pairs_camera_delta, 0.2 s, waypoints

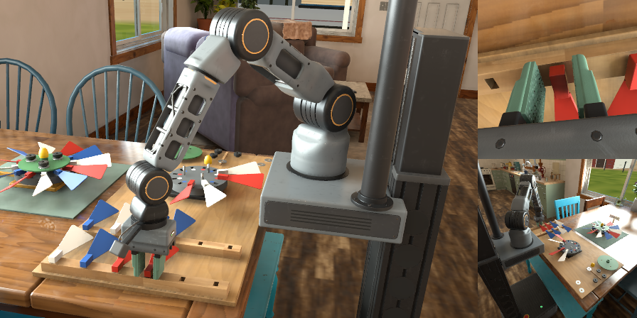R -182 222 936, -6 95 31, -98 -11 15, 30. Base. Camera 1353, 4 -94 -35

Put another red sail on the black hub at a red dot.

position x=+0 y=+0 z=+0 rotation rx=+0.0 ry=+0.1 rz=-0.1 grip=-30 | base forward=+0 left=+0 turn_left=+0.0
